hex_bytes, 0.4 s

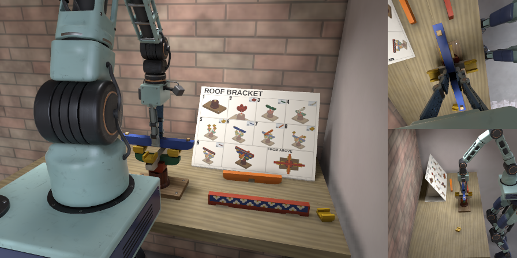R -116 344 843, -1 100 0, -24 -1 -97, 20. Base. Camera 524, 0 35 94, 100 0 0

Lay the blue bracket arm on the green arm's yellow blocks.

7FD7FD8CA800800800EA9800800800
